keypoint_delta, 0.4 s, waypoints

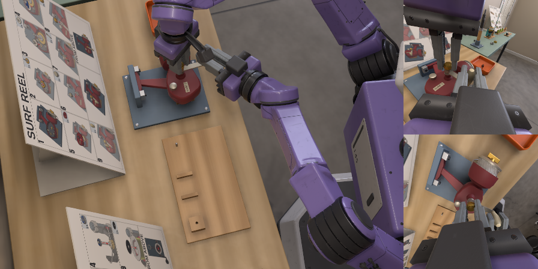R -79 1202 729, 0 100 0, 57 0 82, 18. L -21 1199 747, -73 17 66, 67 0 74, 16. Base. Camera 1321, -2 91 42, 100 3 0

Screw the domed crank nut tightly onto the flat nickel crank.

R500500500507500517493500483 L500500500489500488511500512 B500500500
